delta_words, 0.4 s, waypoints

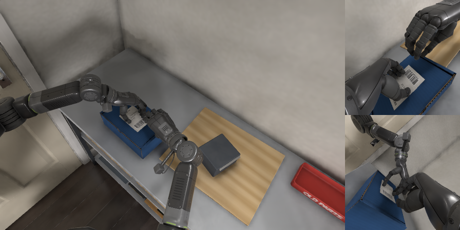R -52 717 465, -31 74 60, -58 -65 50, 18, tips 15 30 124, 21 63 125, 4 63 125, -13 64 122, -28 65 110. L -116 756 520, 18 97 -17, -87 8 -49, 41, tips 15 -19 124, 21 -75 125, 4 -75 125, -13 -74 121, -28 -77 110. Base. Camera 856, 3 81 58, 100 -4 0

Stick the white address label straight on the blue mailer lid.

R right 50 up 47 near 54 tipaway 0 open 1t500500500i500500500m500500500r500500500 L right 20 down 4 near 20 tipaway 0 open 1t500500501i500500500m500500500r500498501l500500500 B500500500
